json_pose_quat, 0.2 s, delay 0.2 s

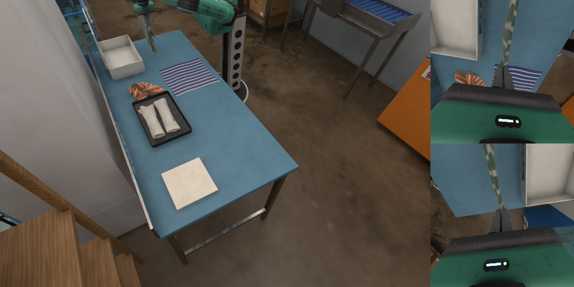R 538 -166 256, 1 0 -100, 100 1 1, 2. L 535 56 260, 1 -1 -100, -100 1 -1, 2. Base. Camera 854 1535 967, -28 -53 -80, -88 48 -1
{"right": {"position": [0.538, -0.166, 0.256], "rotation": [0.004, 0.705, 0.709, 0.003], "gripper": 0.002}, "left": {"position": [0.535, 0.056, 0.260], "rotation": [0.000, -0.705, 0.709, -0.005], "gripper": 0.002}, "base": [0.000, 0.000, 0.000]}

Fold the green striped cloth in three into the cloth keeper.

{"right": {"position": [0.582, -0.170, 0.295], "rotation": [0.014, 0.704, 0.710, 0.010], "gripper": 0.005}, "left": {"position": [0.578, 0.052, 0.298], "rotation": [0.009, -0.704, 0.710, -0.014], "gripper": 0.000}}
